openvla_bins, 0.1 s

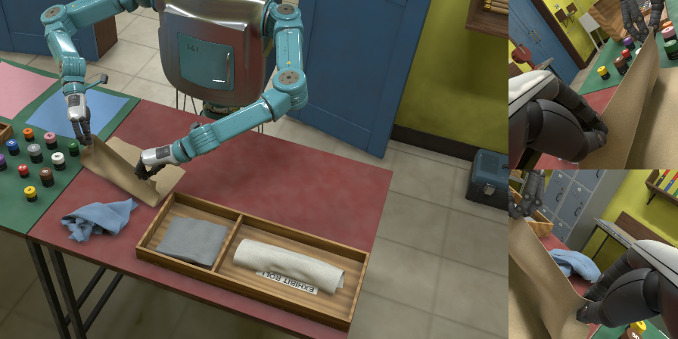R -488 -86 1681, 17 89 43, 3 43 -90, 0, tips 14 39 126, 19 49 125, 5 49 126. L -298 12 1609, -35 56 75, 92 6 39, 0, tips 14 -46 122, 20 -53 125, 4 -55 125. Base. Camera 2025, 6 -71 -70

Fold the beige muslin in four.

129 125 134 123 126 128 0 128 128 128 128 128 128 128 128 128 130 125 135 124 123 132 0 128 128 128 128 128 128 128 128 128 128 128 128
